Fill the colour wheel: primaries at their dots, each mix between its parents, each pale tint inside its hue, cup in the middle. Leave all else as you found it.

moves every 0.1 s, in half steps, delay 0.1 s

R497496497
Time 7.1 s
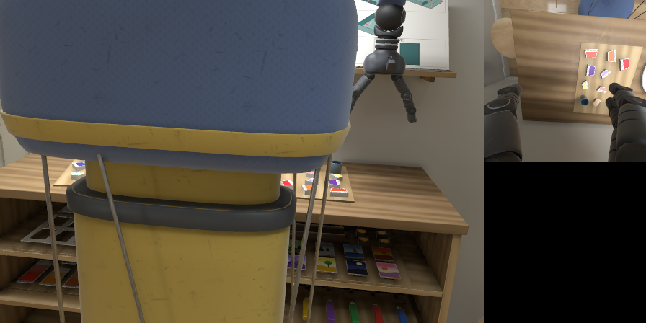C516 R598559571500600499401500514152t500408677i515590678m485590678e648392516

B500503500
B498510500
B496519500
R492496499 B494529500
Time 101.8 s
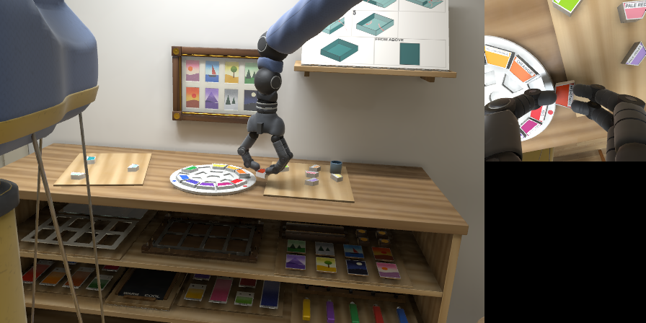C516 R513605575500600500595500468024t500475659i515521660m485521660e568459506

R455504514500472503500e481502539
R478504505501488502500
R494502499
hold
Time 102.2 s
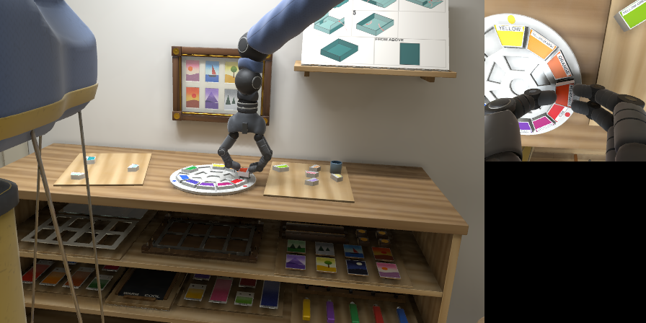C516 R504606578500600500599500486024t500474659i515521661m485521661e565459512

R499498498500500500500
hold
hold
R499504496499500498500
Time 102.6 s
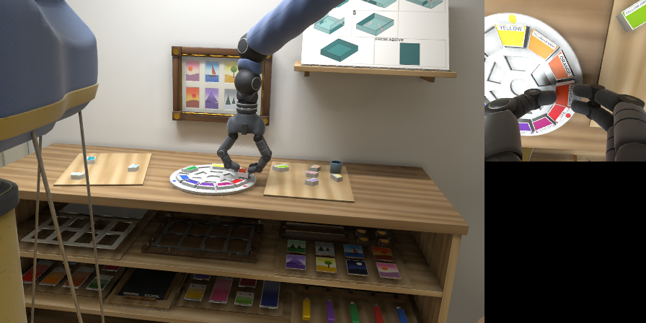C516 R504606578499600500599500486024t500474659i515521661m485521661e565459512

R501510494499500496500e500522500
R501514494e500530497
R499512496e502528493
R499510498e500518497
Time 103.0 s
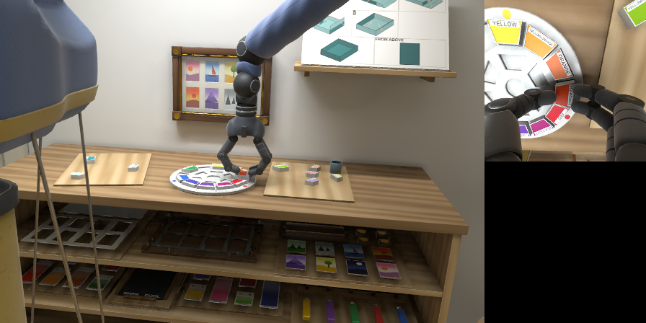C516 R505609578501600499599499486024t500474659i515521661m485521661e565464512

R497506500t500506497i500495497m500496498
R499502498t500502499i500498499m500499499
Rt500499500i500501500m500501500
R499498498t500498500i500502500m500502500
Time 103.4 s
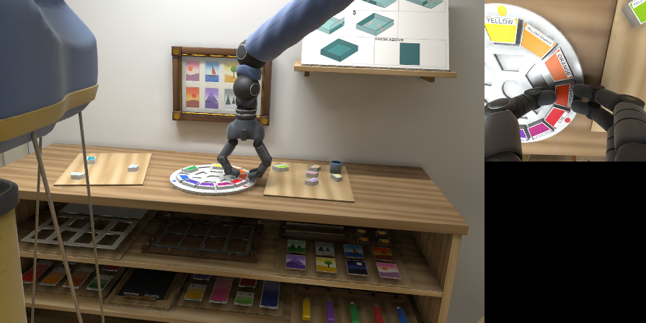C516 R505611578501600499599499486024t500474659i515521660m485521661e565465512

Rt500496500i500504500m500504500
Rt500497500i500505500m500506500
Rt500499500m500504500
hold
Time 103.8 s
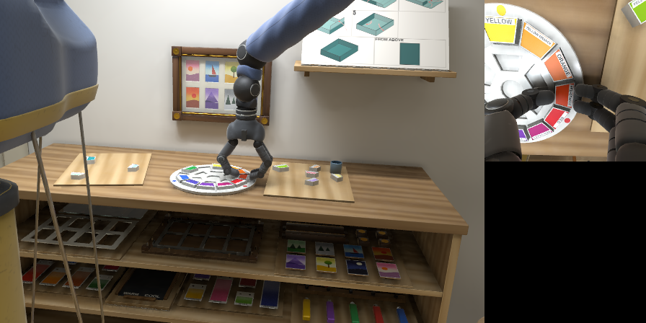C516 R505611578501600499599499486032t500471659i515526661m485526661e565465512

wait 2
R497494497t500498500i500503500m500503500
R499488498
R500478500499502498500t500498500
R505472506500506497500m500501499
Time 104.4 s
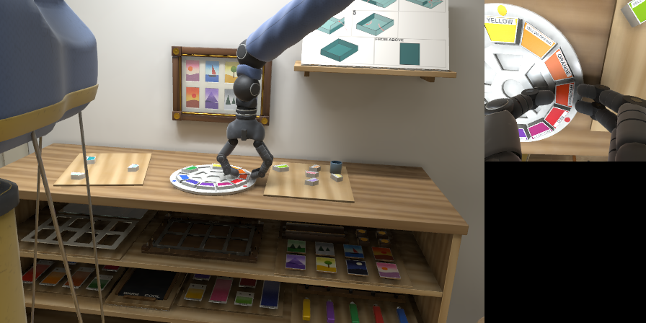C516 R505610578501600499599499486037t500470659i515529661m485529661e565464511

R522474523502522496500
R541480544504540492500
R565486566505560488500
R576494580509574485500
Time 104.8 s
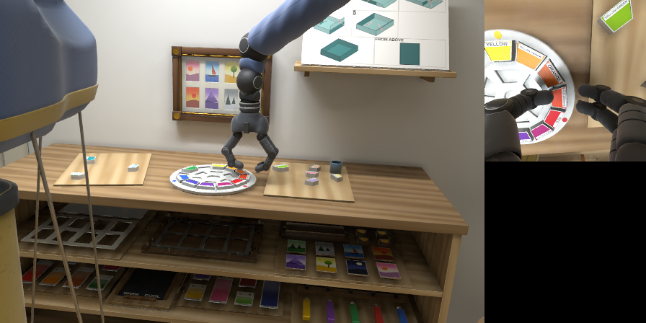C516 R511606584505600500594495466038t500469659i515529661m485529660e565463513

R584498586513580484500e479508538
R583500585514578483500e476508543
R571502571514566486500
R554502559514554489500
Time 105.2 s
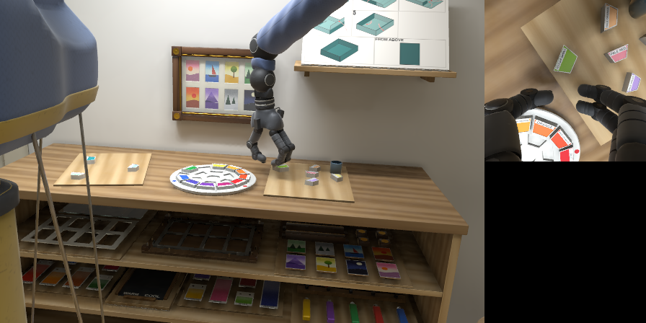C516 R529606602516599502561491421038t500469659i515529661m485529660e560465520

R532506533509532492500
R513508513505514496500
R503504503
R497500500
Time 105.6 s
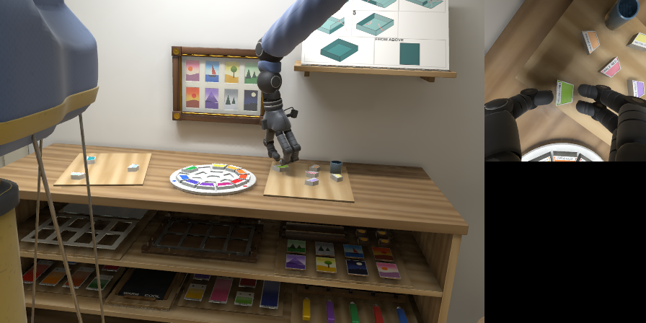C516 R536608608521598503543493410038t500469659i515529661m485529660e559467523

hold
R497498497
hold
hold
hold
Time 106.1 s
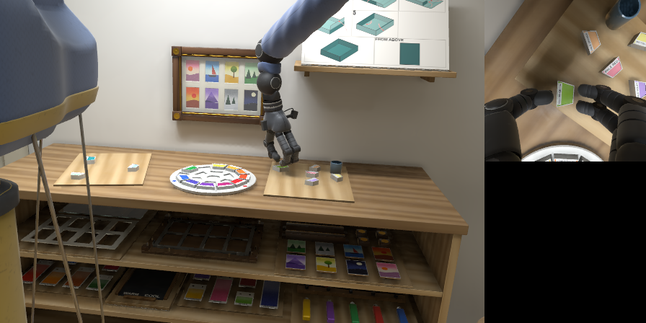C516 R535608609521598503544493410038t500469659i515529661m485529660e559467523

R497504497
R499512496
R499516496
R499514498t500505499i500495499m500496500
R497508500i500489499m500489500
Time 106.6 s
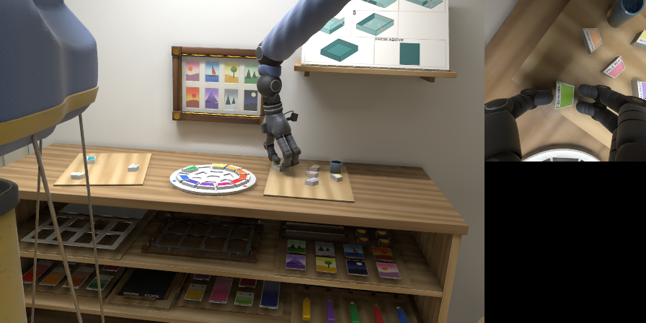C516 R536611608521598503544493410038t500469659i515529661m485529660e558469523

R497502500t500505500i500494500
Ri500495500m500495500
Rt500499500i500500499m500500499
Rt500501498i500498498m500498498
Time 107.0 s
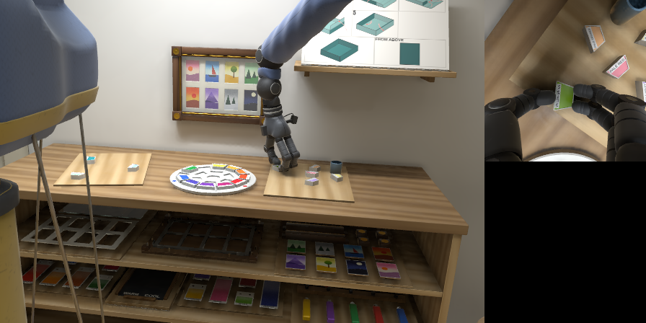C516 R535612608521598503544493410026t500473659i515522660m485523661e558469523

Rt500504497i500497498m500496498
hold
R497492497t500506499i500495499m500495499
R497486497
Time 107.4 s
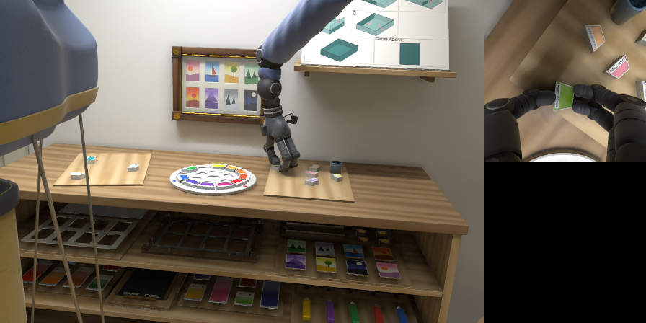C516 R536613608521598503544493410026t500473658i515522659m485522660e558469523

R495474497t500506498m500494498
R486464499t500507497i500495498m500494498
R458462496i500495498
R427470493499502498500
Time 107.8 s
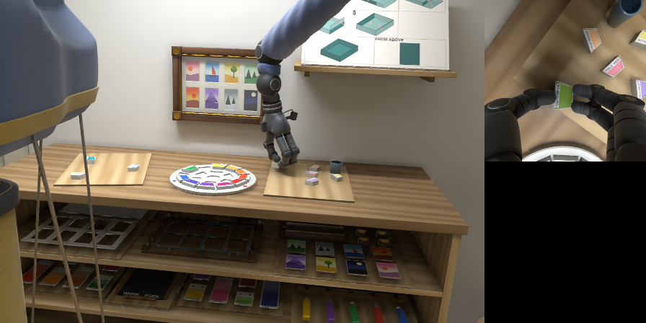C516 R534607608521598503544494410025t500474659i515521660m485521660e559467523

R394482491499504498500e470498545
R370492490500506500500e460506556
R359496489500506500500e454514561
R354500486e445520569
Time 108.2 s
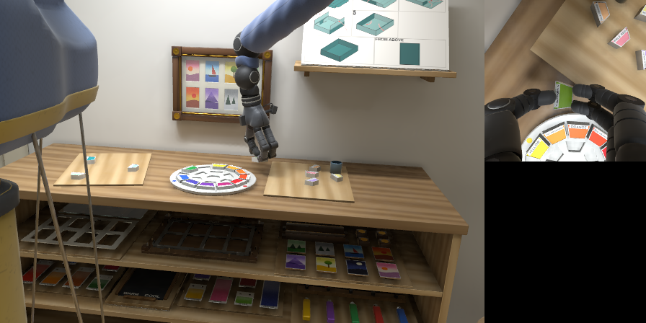C516 R511605606521598503541494409025t500474659i515520660m485521660e552467533

R358500488500504500500e441518570
R361500488500504500500e431502577
R382502488498504501500e433484573
R407504491498504501500e442492558
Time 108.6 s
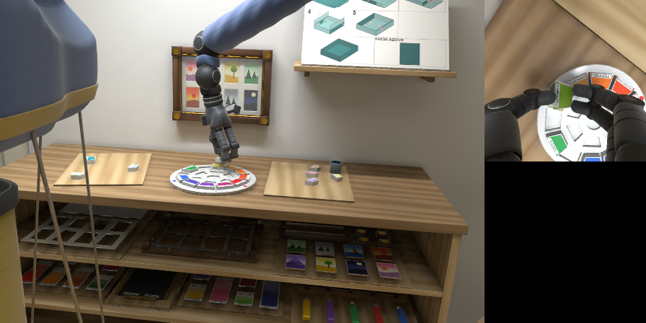C516 R483605604522598503538494408025t500474659i515520660m485521660e538467549

R445504493
R475506495
R495506497
hold
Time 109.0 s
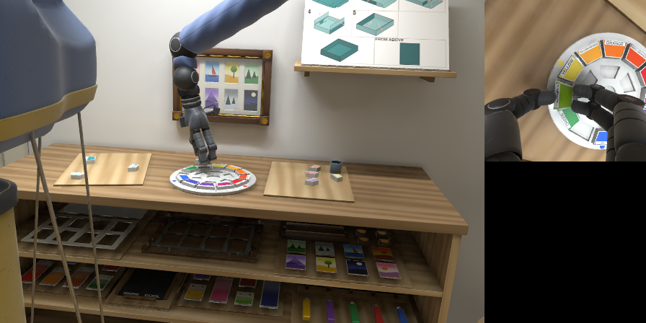C516 R473607603522598502537493407025t500474659i515520660m485521660e533468553

R497498500
hold
hold
hold
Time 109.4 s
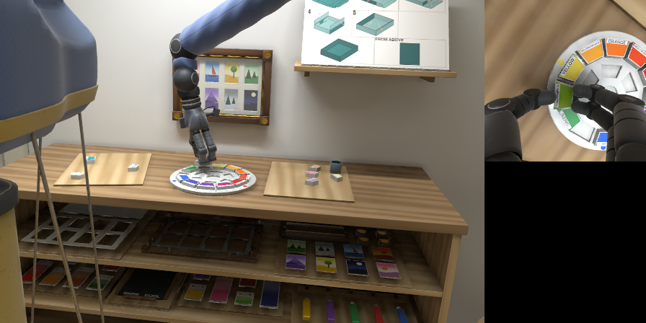C516 R473607603521598502537493407025t500474659i515520660m485521660e533468553

hold
hold
R501500494514496504500
R501502492525494505500t500508496i500496500m500495499
R504502489519496505500
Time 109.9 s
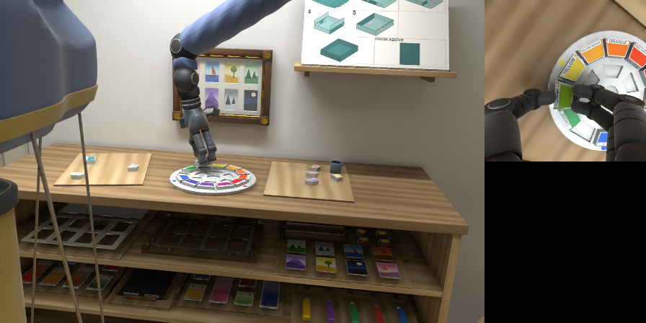C516 R473608603520598507538499408025t500474659i515520660m485521660e538468548

R499504493510498502500
R497508500
R497510500
R497506500
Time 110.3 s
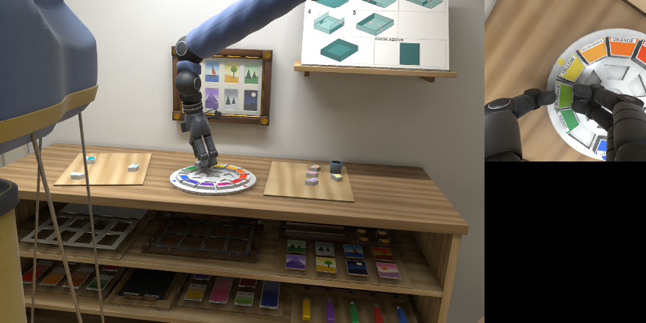C516 R473609602518597514540506408025t500474659i515521661m485521661e540470547

R499504498t500506496i500496498m500496498
Rt500502499i500499500m500498500
Rt500499500i500501500m500501500
R497498497t500498500i500503500m500502500
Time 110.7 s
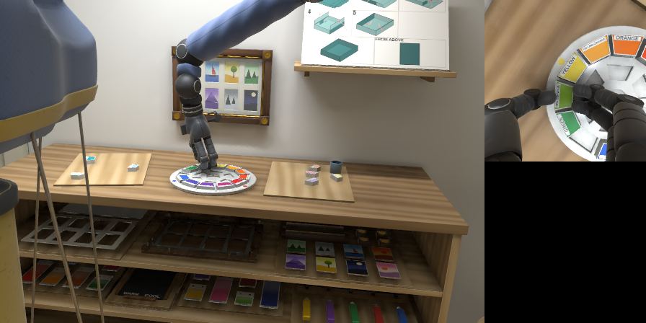C516 R473611602518597514540506408025t500474659i515521661m485522661e540470546

Rt500496500i500504500m500504500
Rt500495500i500507500m500506500
Rt500498500
R499496498i500504499m500503499
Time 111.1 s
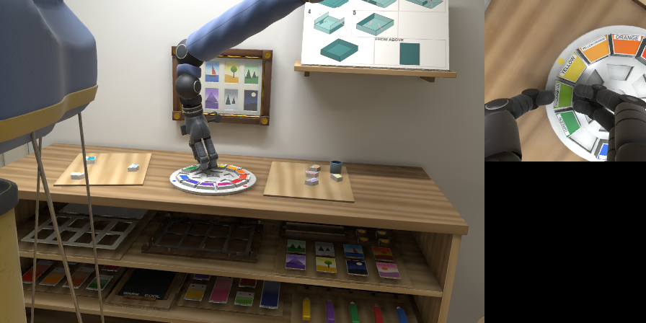C516 R473611602518597514540506408034t500470659i515526661m485526661e540471546

hold
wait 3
R499494498
R497488500
R494476499500502500500
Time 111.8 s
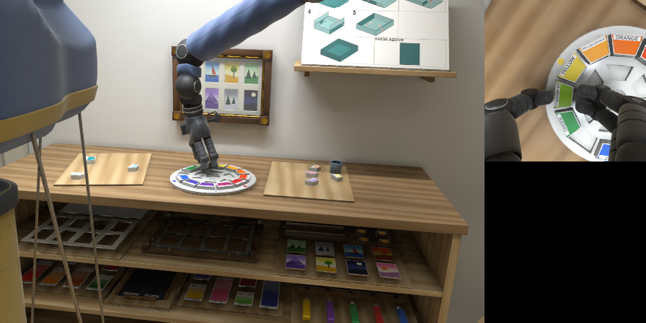C516 R473610602518597514540506408036t500470659i515528660m485528660e540470546

R484466500501506502500
R457466504502522506500
R427474508502538509500e462504536
R391486515503556513500e438514556
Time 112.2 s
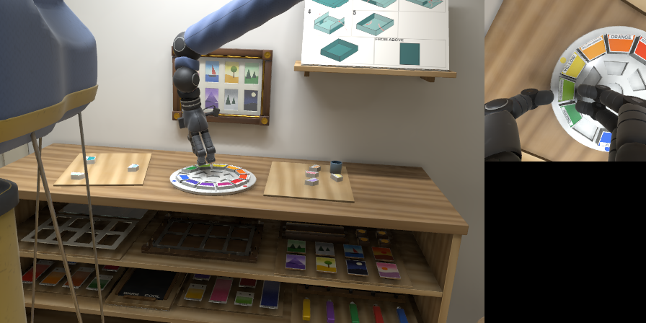C516 R468605603517598514530508405036t500470659i515529660m485528660e536469550

R366494520504570515500
R353498520506576516500
R353496520504578515500
R353496517503580516500e397510567
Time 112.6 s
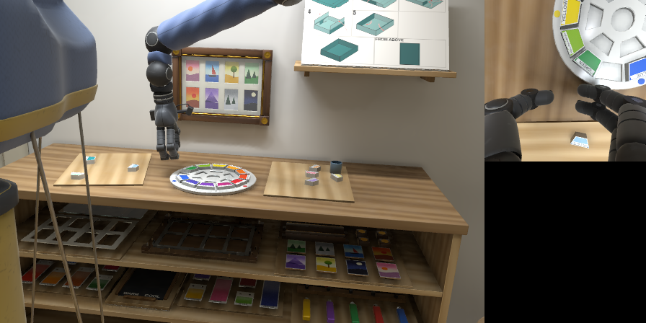C516 R440604607512599510480512403036t500470659i515529660m485528660e518476563

R353496520503580516500e386468573
R352496521501580514500e383480565
R354498521500578513500e398526545
R357500519497578513500e400546536
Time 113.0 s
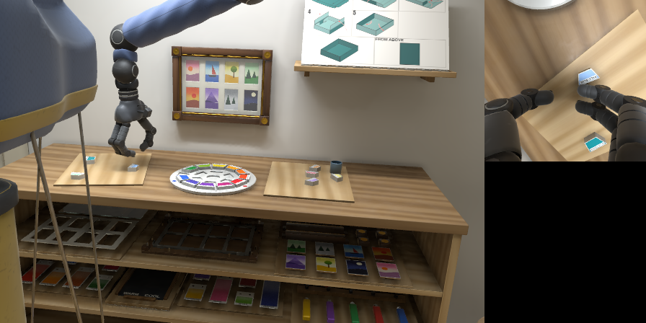C516 R410604611507600505429508430036t500470659i515529660m485528660e494474577

R362502518497578513500e397520535
R382504517498566510500e408508529
R406510512498550507500e427520518
R445512506498530504500
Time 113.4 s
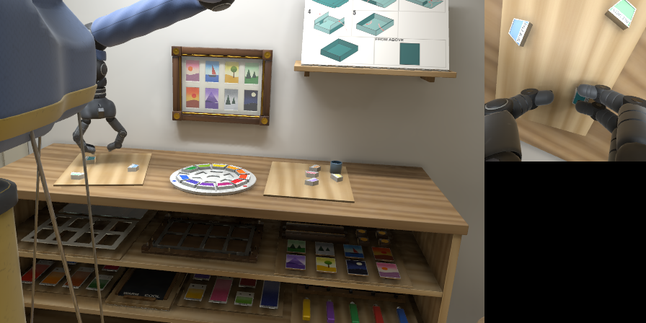C516 R383605615502600500403502474036t500470659i515529660m485528660e475478583

R476512502500514503500
R494506499501504502500
R499504498
hold
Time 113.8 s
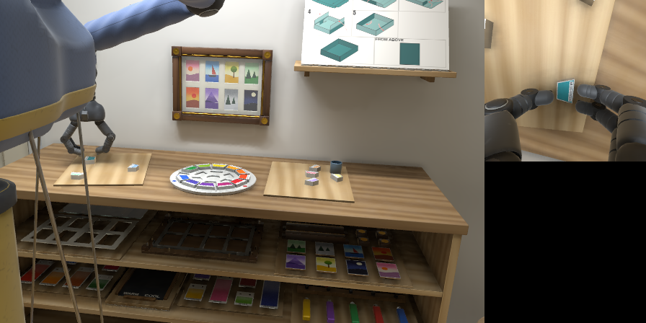C516 R378607616500600500401500484036t500470659i515529660m485528660e472481583

hold
hold
R497506500
R497514500
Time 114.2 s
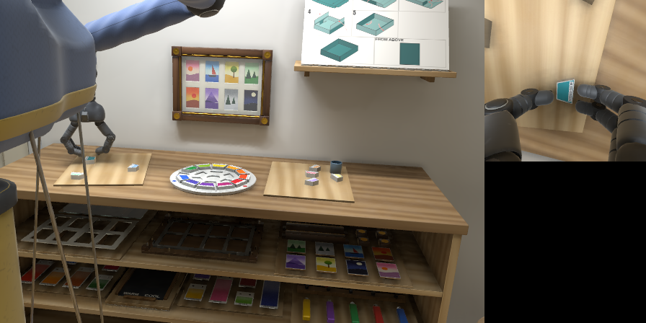C516 R378608616500600500401500484036t500470659i515529660m485528660e472481583

R497518497
R497514497t500506500i500496500m500496500
R497510497t500507500i500495500m500495500
R499504498i500495500m500495500
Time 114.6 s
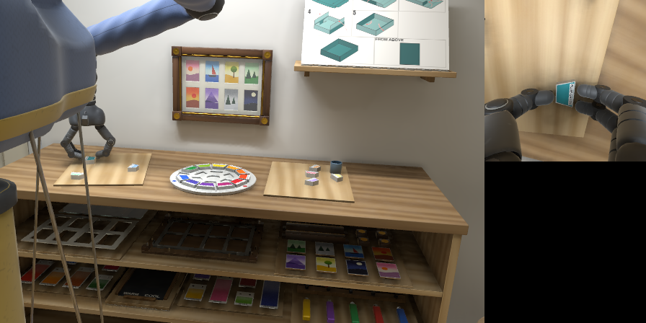C516 R378611616500600500401500484031t500473659i515527660m485527660e472484583

R499500498t500499500i500495500m500495500
Rt500498499i500499499m500499499
Rt500501498i500498499m500498499
Rm500500499
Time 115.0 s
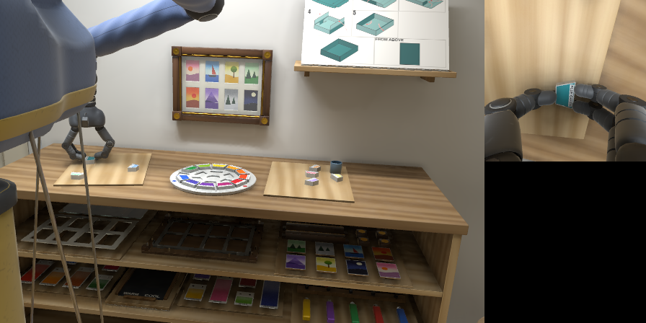C516 R378612616500600500401500484026t500474658i515523660m485523660e472484583

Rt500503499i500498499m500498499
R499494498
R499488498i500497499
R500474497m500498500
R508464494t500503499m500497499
